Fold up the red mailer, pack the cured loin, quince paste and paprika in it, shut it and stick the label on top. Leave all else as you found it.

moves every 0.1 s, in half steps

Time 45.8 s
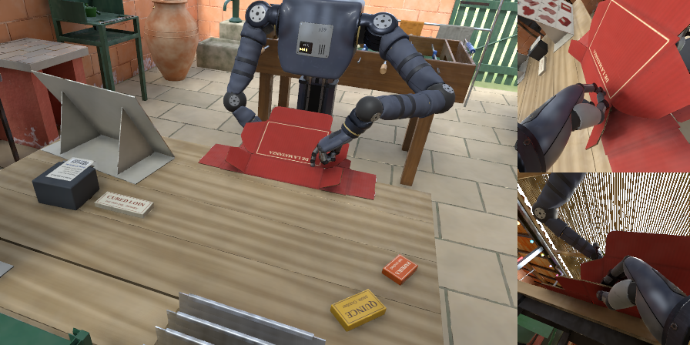C531 R557658548539500408501400501000t513539624i518551624m505551626r487552621l471550609e477635610 L559645505514599496596486477000t533422594i529396623m506459564r491463559l478462555e643597537

Li499489497
Li499488497
hold
Li499487496
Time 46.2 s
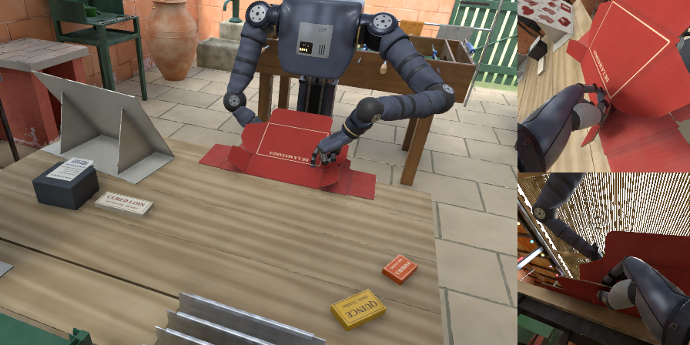C531 R557658548539500408501400501000t513539624i518551624m505551626r487552621l471550609e477635610 L559646505514599497596486477000t533422594i529395623m506459564r491463559l478462555e643597537

Li498488496
Rm500493496l505495498
hold
Li498488495
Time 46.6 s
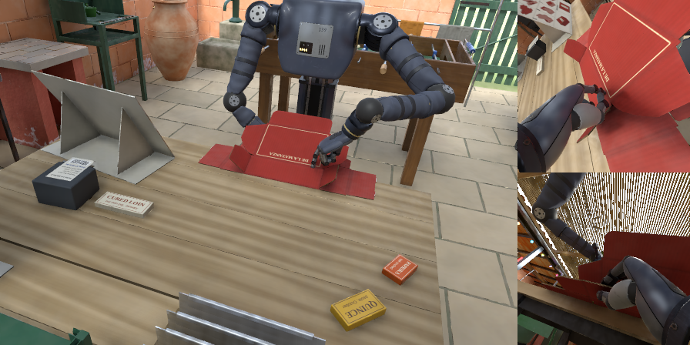C531 R557658548539500408501400501000t513539624i518551624m504551625r487552621l471550609e477635610 L560646505514599497596485477000t533422594i529395624m506459564r491463559l478462555e643597537

Li497487494
hold
Li497487494
Rt502526488m500493497 Li500493496
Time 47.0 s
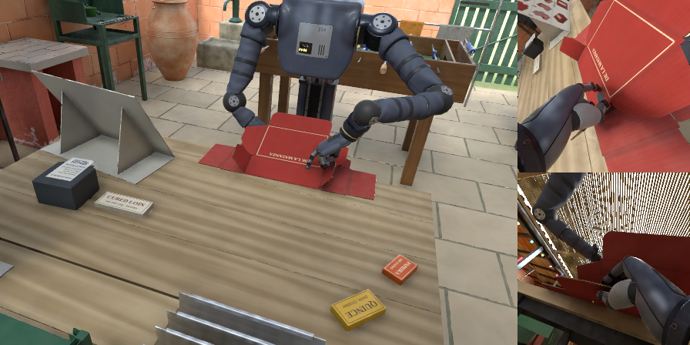C531 R557658548539500408501400501000t513539624i518551624m504551625r487552621l471550610e477635610 L559648505516599497596484477000t533422594i525381618m506459564r491463559l478462555e642598537

Li501496498
Li502499499m500501501
Li504502501r499499500
Li505505502m500501502
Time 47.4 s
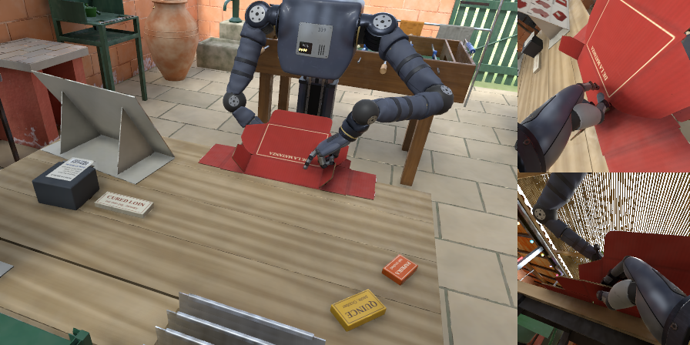C531 R557658548539500408501400501000t514539624i518551624m504551626r487552621l471550610e477635610 L559648505517598496596482478000t533422594i522376614m506460563r490463559l478462555e642598537

L502514500499502494500i506506504
L504496486502502500500i507507504
L507482475503500508500i507510505m500500502
L505482472504502515500i505509504
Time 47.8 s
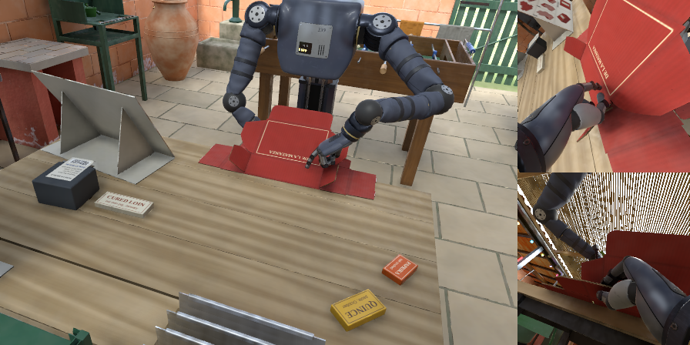C531 R557658548539500408501400500000t514539624i518551624m504551626r487552621l471550610e477635610 L559646502513599497597487478000t533422594i528381617m506460564r490462559l478462555e643597537

L503490478504504519500i504509504m500500499
L500496480504506521500i503507503m500500499
L500498480505506521500i502508503
L498502480507506523500i500508503
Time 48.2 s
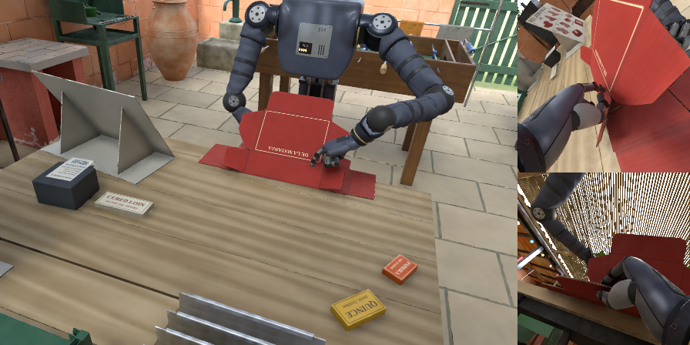C531 R557658548539500408501400500000t514539624i518551624m504551626r487552621l471550610e477635610 L559644498497600501597503474000t533422594i532390621m506460564r490462559l478462555e643599538

L499504478507508525500i500507503
L499502476507510527500
L499502478507510525500i500502501
L495504477507508523500i499501500
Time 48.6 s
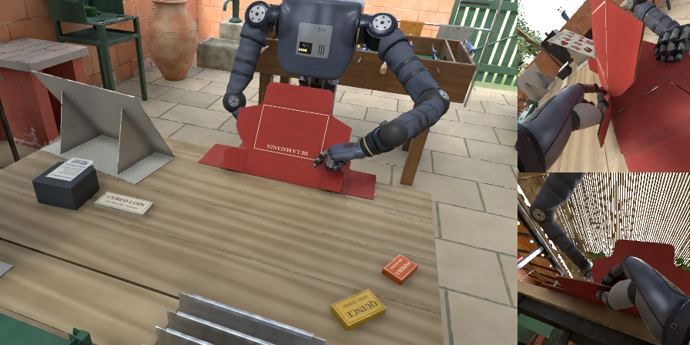C531 R557658548539500408501400500000t514539624i518551624m504551626r487552621l471550610e477635610 L558645493478597507592523468000t533422594i532396624m506460564r490462559l478462555e640602538

L495504475507508521500i499496498
L495506473507510521500i497494498
L493508471508510519500t500501501i498496499
L495512473508506517500t500502502i498496499
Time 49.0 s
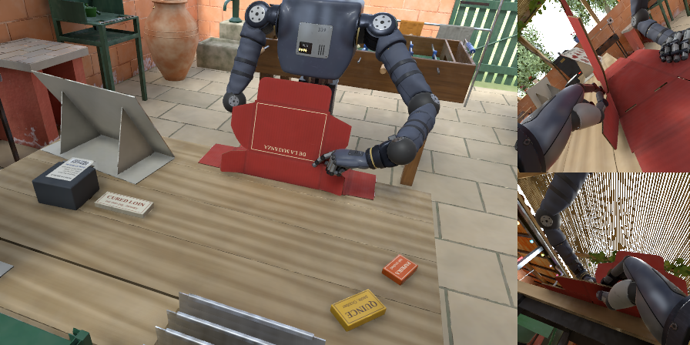C531 R557658548539500408501400501000t514539624i518551624m504551626r487552621l471550610e477635610 L556645488463592515584540464000t533420592i529392622m506460564r490462559l478462555e631604536

L499514476506500515500t500503504i499497499
L499516476505500511500t500505505
L505514474503500506500t500505506
Rt503527488l503495497 L528504467502496502500i501499499
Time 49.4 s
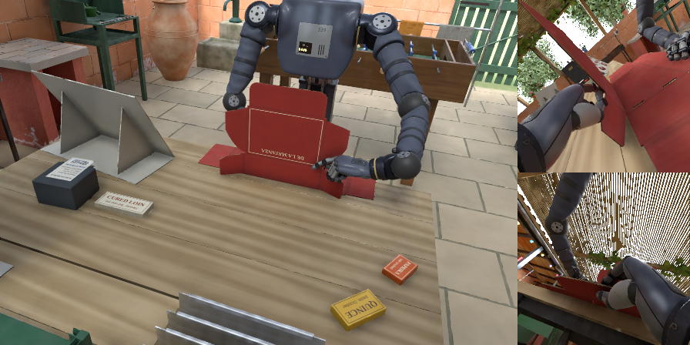C531 R557658548539500408501400501000t514539624i518551624m504551626r487552621l471550610e477635610 L556647482455587519580549466000t533421593i528389621m506460564r490462559l478462555e623604533

L549488462498492498500i501500500
L559478465497490494500t500500499i501501500
L560478473497488492500t500499499e542478499
L562476484497482490500
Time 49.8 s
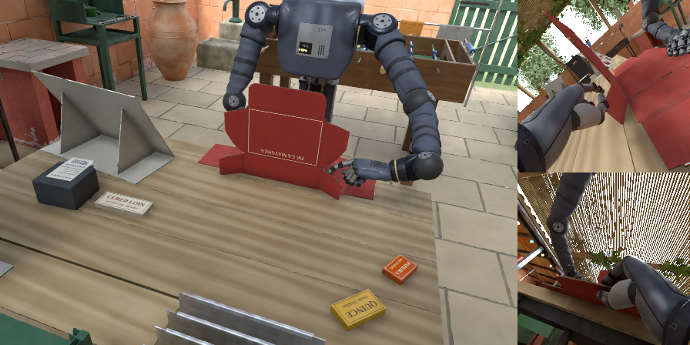C531 R557658548539500408501400501000t514539624i518551624m504551626r487552621l471550609e477635610 L568643475456589515584546471000t533423595i529390621m506460564r490462559l478462555e628599531

L565476496497480488500
L566476506497478488500
L565476510498476486500
L565474512498476486500
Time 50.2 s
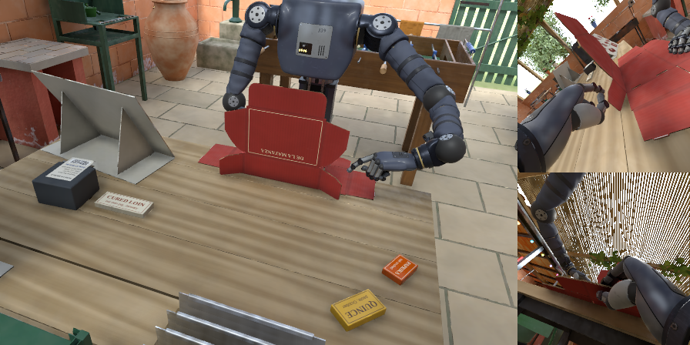C531 R557658548539500408501400500000t514539624i518551624m504551626r487552621l471550609e477635610 L583638475464593506592537486000t533422595i529390621m506460564r490462559l478462555e646597539

L557476513497480488500
L533486508499488494500
L510498501500496498500
hold
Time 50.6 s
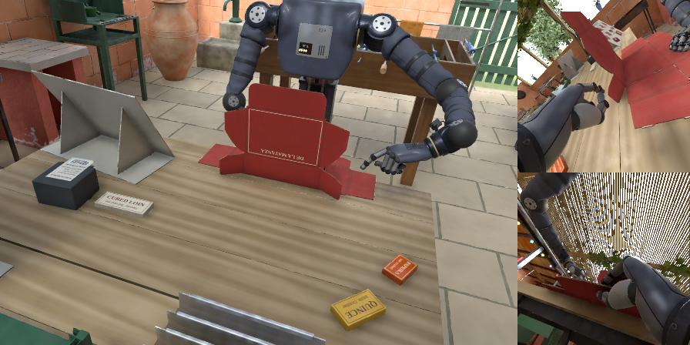C531 R557658548539500408501400501000t514539624i518551624m504551626r487552621l471550609e477635610 L591635476469595501595531495000t533422595i529390621m506460564r490462559l478462555e655595544

L498500500
hold
R499500496 L499500496 B498500500
R497500490 L497500490 B495500500
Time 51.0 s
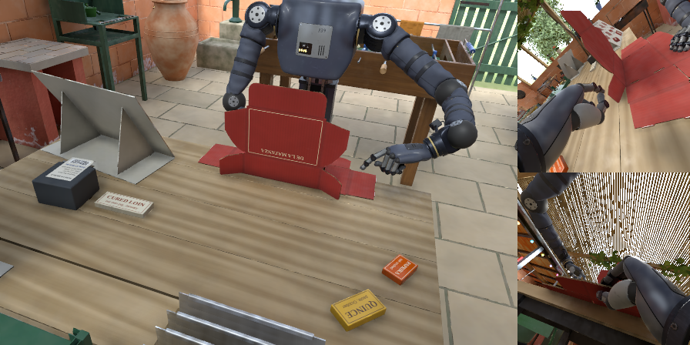C531 R557658548539500408501400500000t514539624i518551624m504551626r487552621l471550609e477635610 L591635476469595502595531495000t533422595i529390621m506460564r490462559l478462555e655595544

R494500485 L494500487 B493500500
R492500483500500498500 L494500483 B490500500
R491500479 L493500477 B488500501
R491500475 L491498475 B487500501
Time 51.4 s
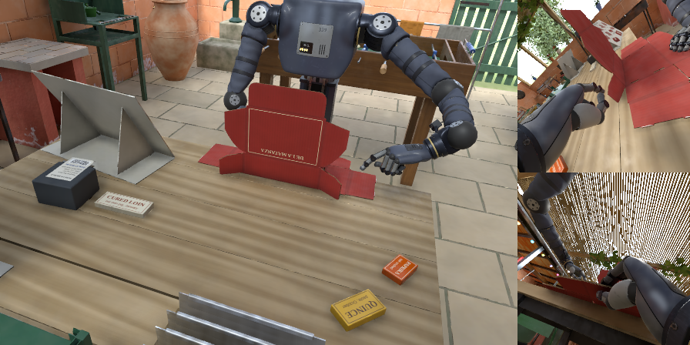C531 R557658548540500408501400500000t514539624i518551624m504551626r487552621l471550609e478635613 L591635476469595502595531495000t533422595i529390621m506460564r490462559l478462555e652595545

R491500475 L493500475 B486500501
R491502475 L491500475 B486500501
R493502475 L491500475 B487500501
R493500477 L491500477 B488500500
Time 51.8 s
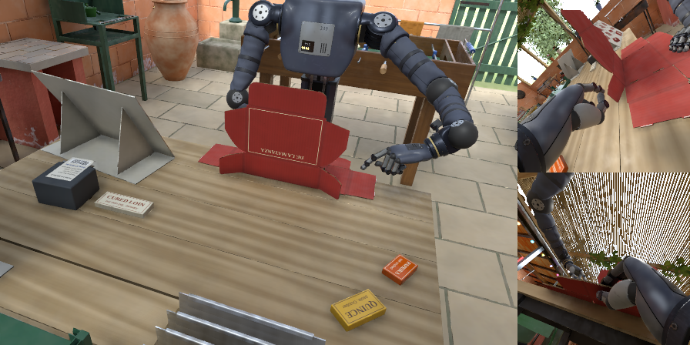C531 R557658548540500408501400501000t514539624i518551624m504551626r487552621l471550609e481634615 L591635476469595502595531495000t533422595i529390621m506460564r490462559l478462555e648594546

R492500481 L490500481 B489500500
R494500487 L494500485 B491500500
R497500492 L497500490 B495500500
B498500500
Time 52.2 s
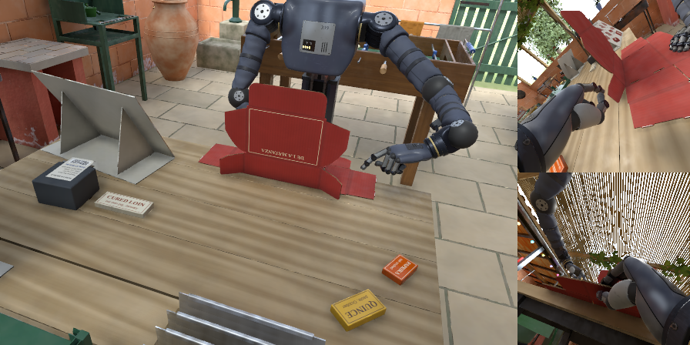C531 R557658548540500408501400501000t514539624i518551624m504551626r487552621l471550609e482633618 L591635477469595502595531495000t533422595i529390621m506460564r490462559l478462555e645593547

hold
hold
R498500500 L498500500
hold
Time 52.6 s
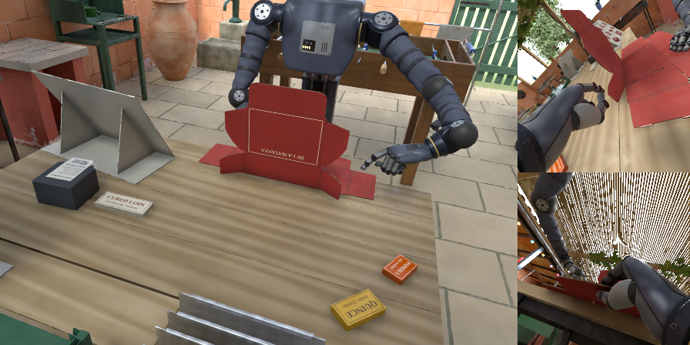C531 R557658548540500408501400500000t514539624i518551624m504551626r487552621l471550609e482633618 L591635476469595501595531495000t533422595i529390621m506460564r490462559l478462555e645593547

Rr500498499l502496498
hold
R500502500
hold
hold
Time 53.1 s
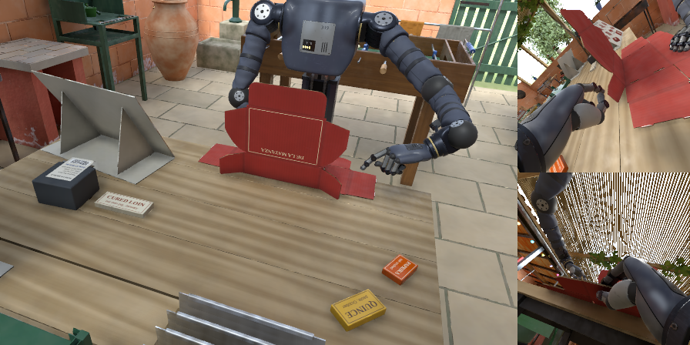C531 R557658548540500408501400500000t514539624i518551624m504551626r487552621l471550609e482633618 L591635476469595501595531495000t533422595i529390621m506460564r490462559l478462555e645593547

R500500500500500500500
Lt500504505i499500501m500500503r500501500
Lt498521520i497501502m500501518r501505507l500501501
Lt491554531i494503502m499481548r500497537l501505520
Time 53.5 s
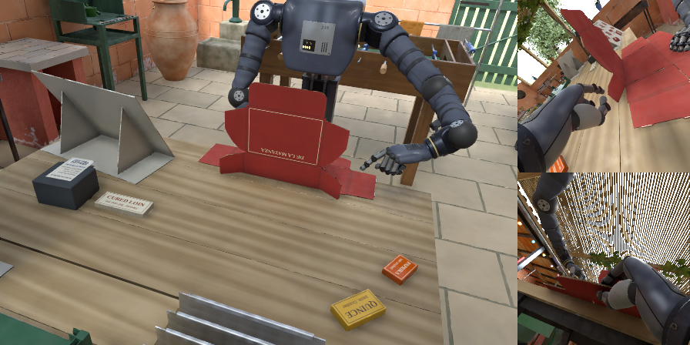C531 R557658548540500408502400501000t514539624i518551624m504551626r487552621l471550609e482633618 L591635476469595501595531495000t532433607i527390622m506462575r490466563l478463556e645593547

Lt487580524i494504503m499452557r497464560l499487546
Lt486569510i495504502m499440542r497437553l494449550
Lt489542498i498502501m499456515r496435527l493434529
Lt494517496m500479501r500460504l496446502
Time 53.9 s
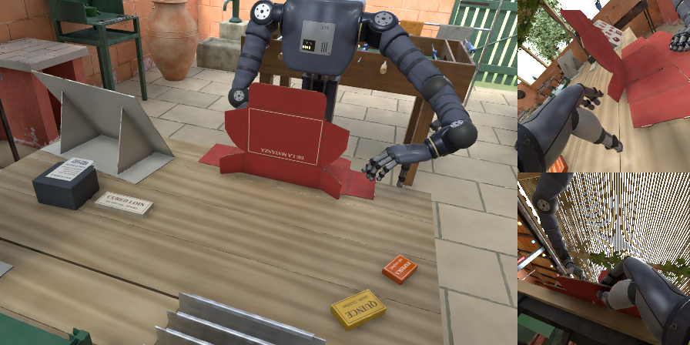C531 R557658548540500408502400501000t514539624i518551624m504551626r487552621l471550609e482633618 L591635476469595502595531495091t518506625i521394624m504406626r487411624l474422610e645593547

Lm500487499r501483498l499479495
Lr501494498l500492497
L498500502l500497499
L487498523501498494500l500496498
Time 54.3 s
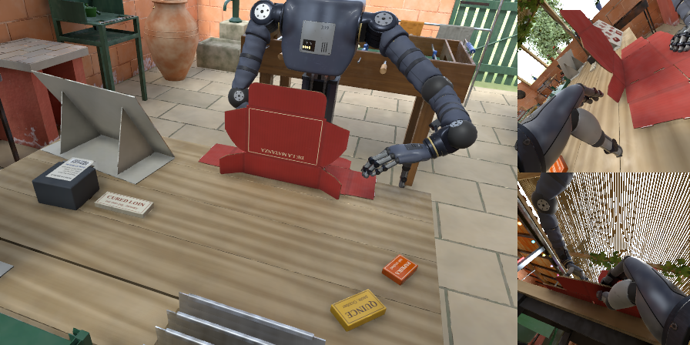C531 R557658548540500408502400501000t514539624i518551624m504551626r487552621l471550609e482633618 L591635476469595501595531495096t515512623i521394624m504394626r488394621l472398604e645593547

L472498551499496488500
L465498570500496486500
L463496574500496486500
L459500568500496486500
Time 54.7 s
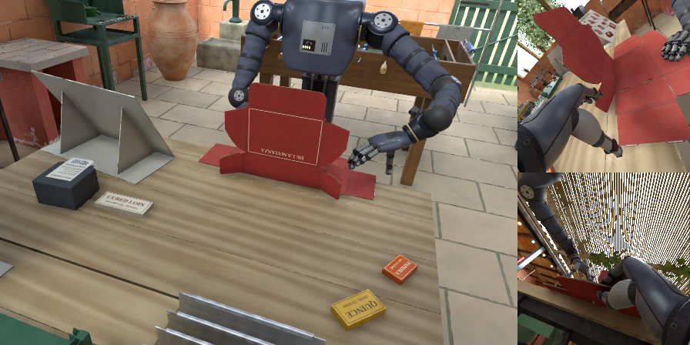C531 R557658548540500408502400501000t514539624i518551624m504551626r487552621l471550609e482633618 L583634491481598500598519498096t515512623i521394624m504394626r488393621l472396602e655595554

L454508563500496486500
L449520554502498486500
L444530545502498486500
L443542535499500488500e477512489
